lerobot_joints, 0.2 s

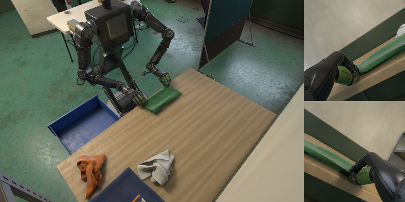R joints -4 21 -30 94 -88 -26 111, 503 -147 822, 77 11 -63, 64 -1 77, 0, tips 16 38 124, 22 51 126, 5 50 126, -13 47 121, -28 49 109. L joints 51 30 -114 93 -48 -81 130, 501 94 822, 76 -11 -64, -64 0 -77, 0, tips 16 -36 124, 21 -52 126, 2 -50 127, -12 -47 121, -28 -49 109. Torso joints 474. Base. Camera 1215 -667 1849, -50 42 -76, 68 73 -5
{"right_j1.pos": -3.7, "right_j2.pos": 20.8, "right_j3.pos": -30.3, "right_j4.pos": 94.4, "right_j5.pos": -87.8, "right_j6.pos": -26.1, "right_j7.pos": 110.9, "right_grip.pos": 0, "right_thumb_x.pos": 15.5, "right_thumb_y.pos": 38.2, "right_thumb_z.pos": 124.5, "right_index_x.pos": 22.5, "right_index_y.pos": 51.5, "right_index_z.pos": 126.1, "right_middle_x.pos": 4.7, "right_middle_y.pos": 50.1, "right_middle_z.pos": 125.7, "right_ring_x.pos": -12.9, "right_ring_y.pos": 46.7, "right_ring_z.pos": 121.5, "right_little_x.pos": -27.8, "right_little_y.pos": 49.1, "right_little_z.pos": 109.3, "left_j1.pos": 50.7, "left_j2.pos": 29.6, "left_j3.pos": -114.2, "left_j4.pos": 92.7, "left_j5.pos": -48.2, "left_j6.pos": -81.1, "left_j7.pos": 129.5, "left_grip.pos": 0, "left_thumb_x.pos": 16.0, "left_thumb_y.pos": -35.7, "left_thumb_z.pos": 124.3, "left_index_x.pos": 21.4, "left_index_y.pos": -51.7, "left_index_z.pos": 126.0, "left_middle_x.pos": 2.1, "left_middle_y.pos": -50.2, "left_middle_z.pos": 126.8, "left_ring_x.pos": -12.0, "left_ring_y.pos": -46.7, "left_ring_z.pos": 121.3, "left_little_x.pos": -27.8, "left_little_y.pos": -49.3, "left_little_z.pos": 108.7, "t1.pos": 474.2, "forward.pos": 0.0, "left.pos": 0.0, "turn_left.pos": 0.0}

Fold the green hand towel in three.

{"right_j1.pos": -4.5, "right_j2.pos": 21.4, "right_j3.pos": -30.9, "right_j4.pos": 94.9, "right_j5.pos": -90.2, "right_j6.pos": -27.2, "right_j7.pos": 113.2, "right_grip.pos": 0, "right_thumb_x.pos": 19.7, "right_thumb_y.pos": 72.8, "right_thumb_z.pos": 106.8, "right_index_x.pos": 18.8, "right_index_y.pos": 30.7, "right_index_z.pos": 116.3, "right_middle_x.pos": 5.0, "right_middle_y.pos": 39.8, "right_middle_z.pos": 119.9, "right_ring_x.pos": -12.9, "right_ring_y.pos": 46.7, "right_ring_z.pos": 121.5, "right_little_x.pos": -27.7, "right_little_y.pos": 49.1, "right_little_z.pos": 109.3, "left_j1.pos": 50.9, "left_j2.pos": 29.4, "left_j3.pos": -115.6, "left_j4.pos": 93.2, "left_j5.pos": -48.5, "left_j6.pos": -82.9, "left_j7.pos": 130.0, "left_grip.pos": 0, "left_thumb_x.pos": 19.7, "left_thumb_y.pos": -69.8, "left_thumb_z.pos": 107.7, "left_index_x.pos": 18.5, "left_index_y.pos": -29.2, "left_index_z.pos": 115.6, "left_middle_x.pos": 4.8, "left_middle_y.pos": -38.0, "left_middle_z.pos": 120.0, "left_ring_x.pos": -12.0, "left_ring_y.pos": -46.8, "left_ring_z.pos": 121.3, "left_little_x.pos": -27.8, "left_little_y.pos": -49.4, "left_little_z.pos": 108.7, "t1.pos": 473.6, "forward.pos": 0.0, "left.pos": 0.0, "turn_left.pos": 0.0}
